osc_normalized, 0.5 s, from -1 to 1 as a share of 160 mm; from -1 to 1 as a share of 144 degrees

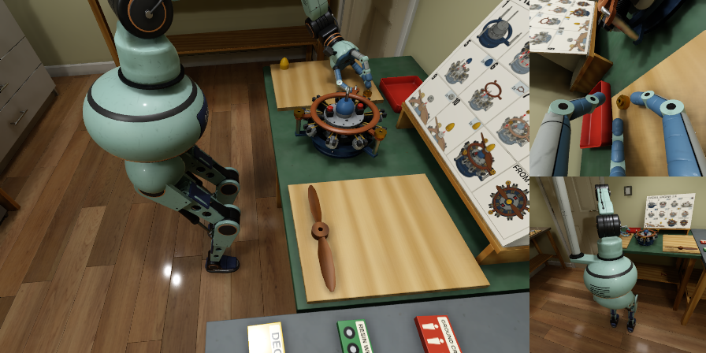R 544 38 841, 40 -82 -40, -18 36 -92, 43, tips 0 -29 147, 26 15 147, -26 15 147. Base. Camera 204 -758 1342, 2 67 -74, 100 -8 -4

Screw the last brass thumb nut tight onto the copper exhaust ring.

[-0.020, 0.041, 0.009, 0.000, 0.000, 0.000, 0.40, 0.000, 0.000, 0.000, 0.000, 0.000, 0.000, 0.000, 0.000, 0.000, 0.000, 0.000, 0.000]
